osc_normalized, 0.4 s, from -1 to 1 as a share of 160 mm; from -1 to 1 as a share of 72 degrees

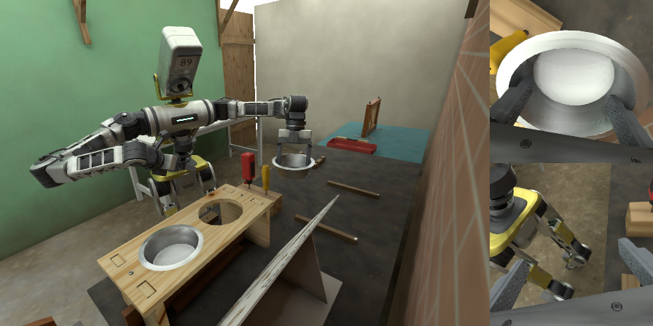R 292 -118 217, -45 68 -57, 83 55 1, 110. L 539 216 216, 16 -21 -97, 80 60 0, 89. Base. Camera 1061 -354 561, -75 52 -40, 58 81 -4

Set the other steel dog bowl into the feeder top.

[0.000, 0.000, 0.000, 0.000, 0.000, 0.000, -1.00, 0.143, -0.565, 0.069, 0.001, -0.001, 0.102, -0.67, 0.000, 0.000, 0.000]
